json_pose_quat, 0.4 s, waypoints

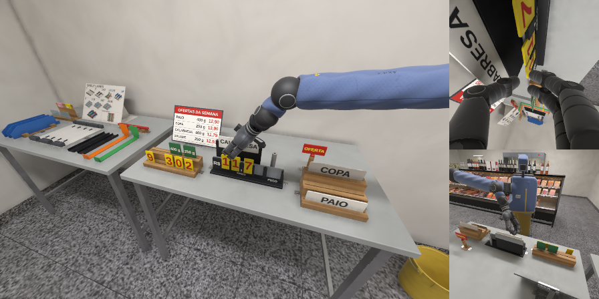R 800 -3 1004, 46 43 -78, -86 44 -27, 15, tips 0 -19 177, 15 18 178, -15 17 178. Base. Head 2 32. Camera 146 -2 1412, 85 3 -53, 4 -100 0
{"arm": {"position": [0.800, -0.003, 1.004], "rotation": [0.330, -0.527, 0.781, 0.051], "gripper": 0.015, "thumb": [0.000, -0.019, 0.177], "index": [0.015, 0.018, 0.178], "middle": [-0.015, 0.017, 0.178]}, "base": [0.000, 0.000, 0.000], "head": [0.036, 0.555]}

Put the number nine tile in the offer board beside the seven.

{"arm": {"position": [0.826, 0.147, 1.005], "rotation": [0.301, -0.543, 0.777, 0.098], "thumb": [0.000, -0.020, 0.177], "index": [0.015, 0.017, 0.178]}}
